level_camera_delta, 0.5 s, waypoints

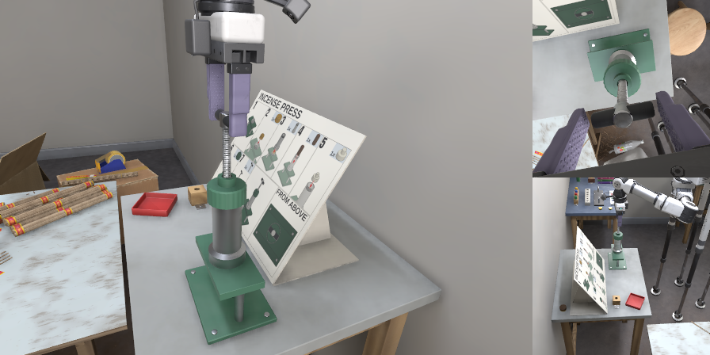R -46 107 409, 0 100 0, 45 0 -89, 68. Base. Camera 1192, 2 42 91, 100 -5 0

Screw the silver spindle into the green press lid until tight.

R500502500499450500500 B500500500
